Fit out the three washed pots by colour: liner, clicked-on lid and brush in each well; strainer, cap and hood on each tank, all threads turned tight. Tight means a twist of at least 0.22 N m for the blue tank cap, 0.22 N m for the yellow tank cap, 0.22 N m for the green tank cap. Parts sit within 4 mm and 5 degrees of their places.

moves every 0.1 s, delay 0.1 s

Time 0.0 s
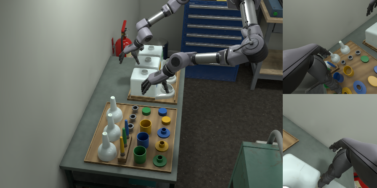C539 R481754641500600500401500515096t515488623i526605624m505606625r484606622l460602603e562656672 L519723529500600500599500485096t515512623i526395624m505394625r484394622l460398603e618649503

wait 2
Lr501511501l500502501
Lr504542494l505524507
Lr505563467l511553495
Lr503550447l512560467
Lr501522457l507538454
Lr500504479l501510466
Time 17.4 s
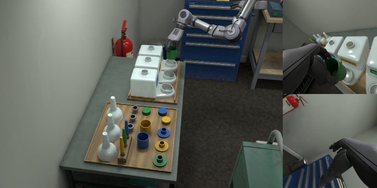C539 R703748826475577559418451529096t515488623i526605624m505606625r484606622l460602603e811692778 L551739662500600500567500574059t515490624i524416626m505416625r488458556l472461551e639702638

B497489493
hold
hold
hold
hold
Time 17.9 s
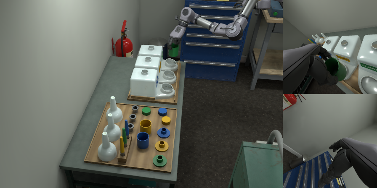C539 R709748829476577559419451531096t515488623i526605624m505606625r484606622l460602603e816692779 L554739668500600500569500573059t515490624i524416626m505416625r488458556l472461551e641701642

hold
L499506504500496500500
L497513508500491500500
L497518513500487500500
L497519513500484500500
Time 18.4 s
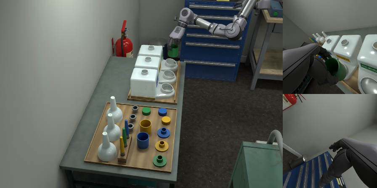C539 R709748829476577560419451531096t515488623i526605624m505606625r484606622l460602603e816692778 L554742670500600500564500577059t515490624i524416626m505416625r488458556l472461551e641705648

L496519513500482500500
L496520514500482500500
L496520515499482500500
L497519514499483500500
L497517513500486500500
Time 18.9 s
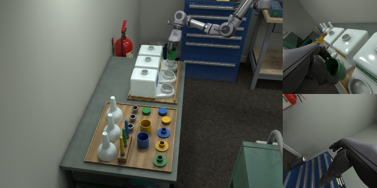C539 R709748829476577560419451531096t515488623i526605624m505606625r484606622l460602603e816692778 L552752676500600500538500592059t515490624i524416626m505416625r488458556l472461551e638711669

L498514510500491500500
L499509506500495500500
hold
hold
L500500499
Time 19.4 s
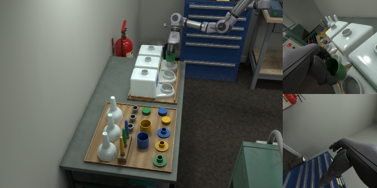C539 R709748829476577560419451531096t515488623i526605624m505606625r484606622l460602603e816692779 L551758681500600500524500597059t515490624i524416626m505416625r488458556l472461551e635711679

hold
hold
L499500499
hold
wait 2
L502501509
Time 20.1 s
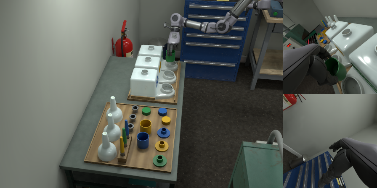C539 R709748829476577559419451531096t515488623i526605624m505606625r484606622l460602603e816692779 L551758681500600500524500597059t515490624i524416626m505416625r488458556l472461551e635711679

L504503519
L507508530500500501500
L508512533
L506515525
L502515511
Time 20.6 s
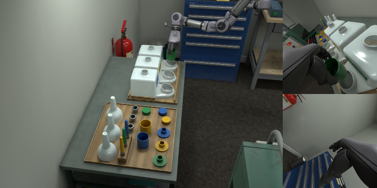C539 R709748829476577560419451531096t515488623i526605624m505606625r484606622l460602603e816692778 L553761691499600500524500597059t515490624i524416626m505416625r488458556l472461551e637712687

L500513502
L500512500
L500513501
L500515500
L500519500
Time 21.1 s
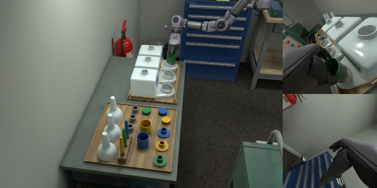C539 R709748829476577560419451531096t515488623i526605624m505606625r484606622l460602603e816692779 L554768694499600500524500597059t515490624i524416626m505416625r488458556l472461551e637712691

L501524500
L501526500
L500524500
L499519500
L500514500
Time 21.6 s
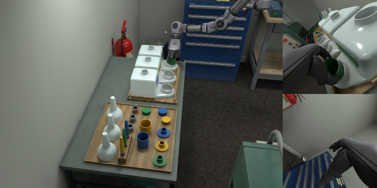C539 R709748829476577560419451531096t515488623i526605624m505606625r484606622l460602603e816692779 L554780694499600500524500597059t515490624i524416626m505416625r488458556l472461551e636711695

L500507500
hold
hold
hold
Lt500490499i500505499m500505499r500499500l500499500
Lt500497500i500502500m500502500
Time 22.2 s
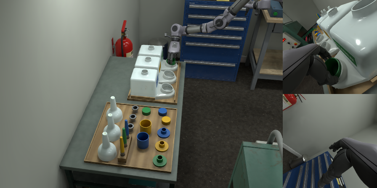C539 R709748829476577559419451531096t515488623i526605624m505606625r484606622l460602603e816692779 L554784694499600500524500597059t515490624i524416626m505416625r488458556l472461551e635710696

Lt500501500i500499500m500499500r500501500l500501500
Lr500501500l500501500
Li500499500m500499500
Lt500501500i500499500m500499500
Lt500503500i500497500m500497500
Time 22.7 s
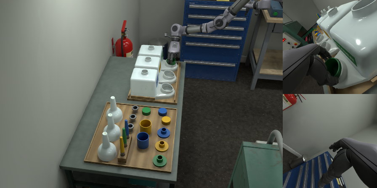C539 R709748829476577560419451531096t515488623i526605624m505606625r484606622l460602603e816692779 L554784694499600500524500597063t515492624i524415625m505414625r488458556l473461551e635710696

Lt500507500i501494500m500494500r500501503l500500502
Lt500506500m500495500r500501505l500501505
Lr500501505
Lt500501500r500501506l500501505
Lr500500505l500500504
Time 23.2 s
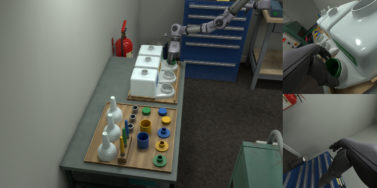C539 R709748829476577560419451531096t515488623i526605624m505606625r484606622l460602603e816692779 L554783694499600500524500597075t515498624i525409626m505408625r489459560l473462555e635710696

Lr500500504l500500503
hold
hold
L500491500t500502500i500497500m500497500
L500482500500501500500
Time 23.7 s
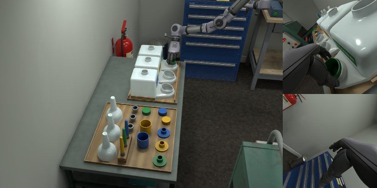C539 R709748829476577560419451531096t515488623i526605624m505606625r484606622l460602603e816692779 L554783694499600500524500597076t515499624i525408625m505408625r489460566l473462559e635710696

L499476500500505500500i500498500m500498500
L500474500500510500500
L500475499500515500500
L501477499499517500500
L500478500499518500500
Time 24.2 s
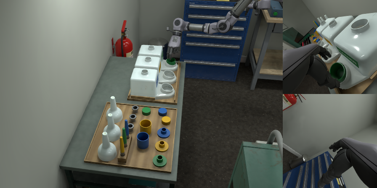C539 R709748829476577559419451531096t515488623i526605624m505606625r484606622l460602603e816692779 L554771694499600500539500592080t515501624i525406626m505406625r489460566l473462559e640714689

L500478501500518500500
L500478500500518500500
L500479499500517500500
L500479500500517499500
L499478500500517499500
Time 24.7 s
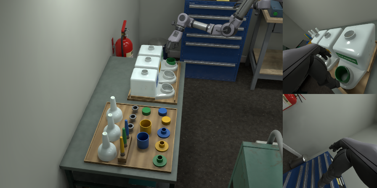C539 R709748829476577559419451531096t515488623i526605624m505606625r484606622l460602603e816692779 L554760694499600500566501575080t515501624i525406626m505406625r489460566l473462559e645716680

L500481500500513500500
L500483500501509500500
L500490500
L499496500500501500500
hold
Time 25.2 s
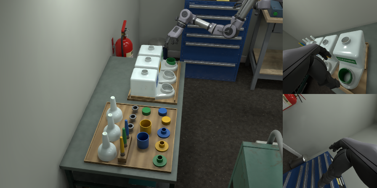C539 R709748829476577559419451531096t515488623i526605624m505606625r484606622l460602603e816692779 L554752694500600500578500563080t515501624i525406626m505406625r489460566l473462559e646716672

hold
hold
B499504500
B496511500
B492519500
B489527500
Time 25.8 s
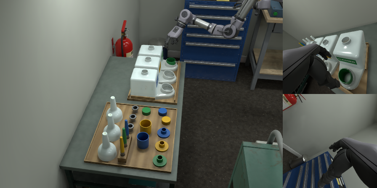C539 R709748828476577560419451531096t515488623i526605624m505606625r484606622l460602603e816692777 L553752693499600500578500563080t515501624i525406626m505406625r489460566l473462559e646716671

B486535500
B484543499
B481548499
B479553499
B477558500
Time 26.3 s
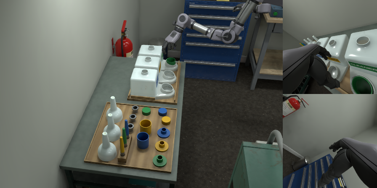C539 R703748809476577559419451531096t515488623i526605624m505606625r484606622l460602603e810692758 L547752674499600500578501563080t515501624i525406626m505406625r489460566l473462559e640716652

B475563500
B474566500
B473568499
B473569499
B473569499
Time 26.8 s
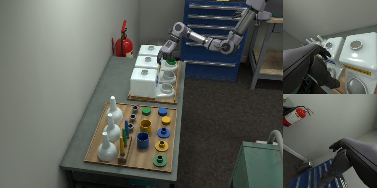C539 R693748775476577559419451531096t515488623i526605624m505606625r484606622l460602603e800692724 L537752640499600500578500563080t515501624i525406626m505406625r489460566l473462559e630716619

B473570500
B473569500
B474565500
B475562499
B477557499
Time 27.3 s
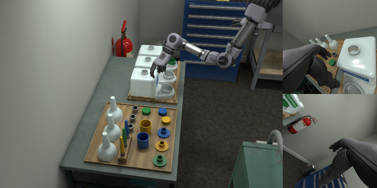C539 R682748739476577560419451531096t515488623i526605624m505606625r484606622l460602603e789692688 L526752605499600500578500563080t515501624i525406626m505406625r489460566l473462559e618716583

B480553499
B482546500
B484540500
B487534500
B490526500
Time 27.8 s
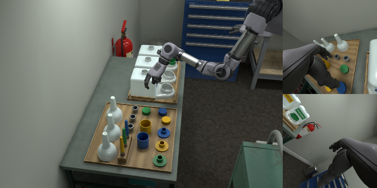C539 R674748712477577560419451532096t515488623i526605624m505606625r484606622l460602603e781692661 L518752578499600500578501563080t515501624i525406626m505406625r489460566l473462559e610716556

B493518500
B496509500
hold
hold
hold
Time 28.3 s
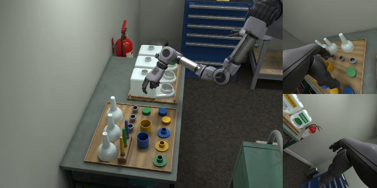C539 R671748704477577560419451532096t515488623i526605624m505606625r484606622l460602603e778692653 L515752570499600500578500563080t515501624i525406626m505406625r489460566l473462559e607716548

hold
hold
L498506492500503500500
L496512482500506500500
L494519472500512500500
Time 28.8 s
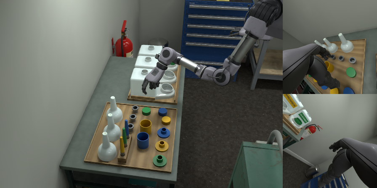C539 R671748704477577560419451532096t515488623i526605624m505606625r484606622l460602603e778692653 L515753568499600500580500560080t515501624i525406626m505406625r489460566l473462559e608716547

L492522468500517500500
L492524464500520500500
L492524464500520500500
L491525464500520500500
L491525464500521500500
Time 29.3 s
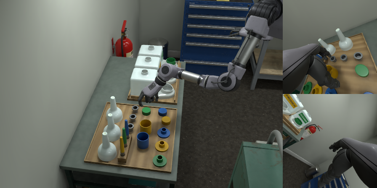C539 R671748704477577560419451532096t515488623i526605624m505606625r484606622l460602603e778692653 L511765551500600500594500533080t515501624i525406626m505406625r489460566l473462559e609710527

L491524464501520500500
L492523465501519500500
L493519471500514501500
L495515478500508501500
L497509487
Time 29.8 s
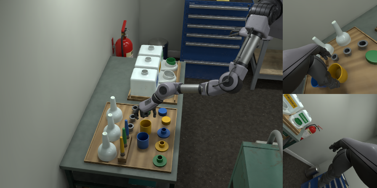C539 R671748704477577560419451532096t515488623i526605624m505606625r484606622l460602603e778692653 L507776535500600500600500504080t515501624i525406626m505406625r489460566l473462559e607703516

hold
hold
hold
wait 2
L501500501
L501500502
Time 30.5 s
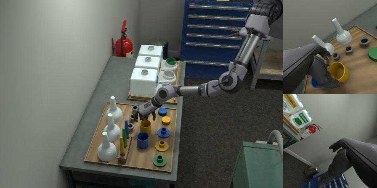C539 R671748704477577560419451532096t515488623i526605624m505606625r484606622l460602603e778692653 L506777533500600500600500502080t515501624i525406626m505406625r489460566l473462559e606703516

hold
hold
hold
L500506500t500498500i500501500m500501500
L500513500
L500518500t500493501i500503501m500503500r500500499l500500499
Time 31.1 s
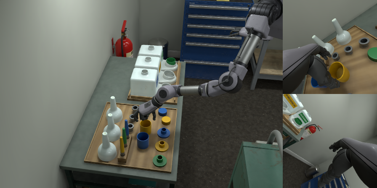C539 R671748704477577560419451532096t515488623i526605624m505606625r484606622l460602603e778692653 L506778533500600500600500502080t515500624i525406626m505406625r489460566l473462559e607703517

L500519500t500499500i500502500m500502500r500500501l500501500
L500517500t500496500m500502500r500501500
L500513500t500502500i500498500r500500501l500500501
L500507500t501500500i500499500
Lt500502500
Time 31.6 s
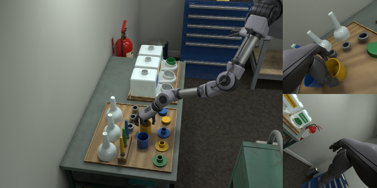C539 R671748704477577560419451532096t515488623i526605624m505606625r484606622l460602603e778692653 L506787533500600500600500502073t515496625i525408626m505409625r489460566l473463560e606707524

Li500502500
Lm500499500
Lt500500499i500500499m500502500
Lt500497500i500503500m500505500
Lt500496500i500504500
Lt500494500i499505500m500505500
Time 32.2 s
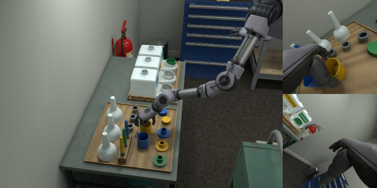C539 R671748704477577560419451532096t515488623i526605624m505606625r484606622l460602603e778692653 L506787533500600500600500502070t515496624i524410625m505412626r489460566l473462560e605707524

Li500504500m500505500
Lt500496500i500504500m500505500
Lt500501500i500505500m500500499
Lm500499500
Lt500498500i500499500m500501500
Lt500492500i500501500m500504500r500500499l500500499
Lt501487500i500504500m500507499r500500497l500500497
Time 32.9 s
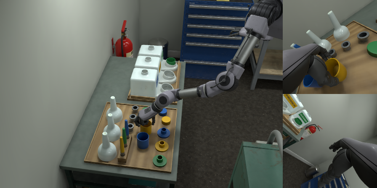C539 R671748704477577560419451532096t515488623i526605624m505606625r484606622l460602603e778692653 L506787533500600500600500502063t515493624i524416625m505415625r489460566l473462560e605707524

Lt501486500i500507500m500507499
L500498500r500500497l500500497
L500490500t501487499i499507500m500508499r500500497l500500498
L501480503500501500500r500500497l500500498
L507469512500504500500r500500497l500500498
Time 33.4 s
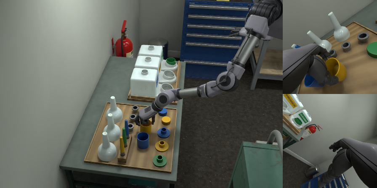C539 R671748704477577560419451532096t515488623i526605624m505606625r484606622l460602603e778692653 L507785533500600500600500502059t515491625i524417626m505416625r489460562l473462556e606707523

L513464523500508500500
L518467532500513500500r500499497l500499498
L520471537500518500500
L521475538500520499500
L522477539500520499500r500499498l500499498
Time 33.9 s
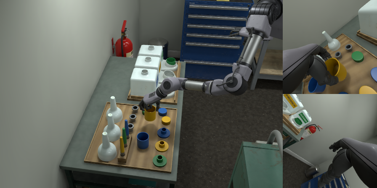C539 R671748704477577560419451532096t515488623i526605624m505606625r484606622l460602603e778692653 L514769547499600500598501482059t515491625i524417626m505417625r488459558l473462553e611701511

L521480540501520499500
L521482541501520499500
L521483542501520500500
L520485542501520500500
L520487543500520499500
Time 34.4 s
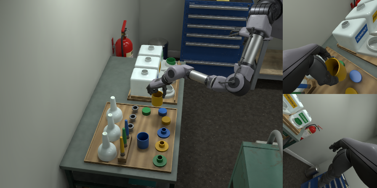C539 R671748704477577560419451532096t515488623i526605624m505606625r484606622l460602603e778692653 L525759567499600500586501450059t515491625i524417626m505417625r488458556l472461551e613700508

L519488544500520499500
L518490545500520500500
L518492545501520500500
L516494545501519499500
L515496546500520499500
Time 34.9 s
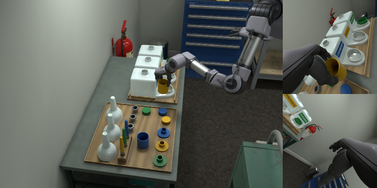C539 R671748704477577560419451532096t515488623i526605624m505606625r484606622l460602603e778692653 L534754590499600500563500423059t515491625i524417626m505417625r488458556l472461551e614709520

L514498547500520500500
L513500547500520500500
L512501547500519500500
L511501547500519500500
L511502547500520500500
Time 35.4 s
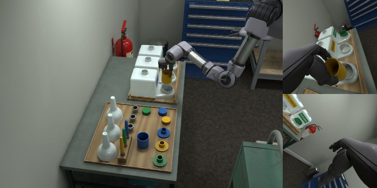C539 R671748704477577560419451532096t515488623i526605624m505606625r484606622l460602603e778692653 L541754614500600500533500406059t515491625i524417626m505417625r488458556l472461551e614718545

L510503548500520499500
L509503547500519499500
L509503547501519500500
L510504548501519500500
L510504548500519500500
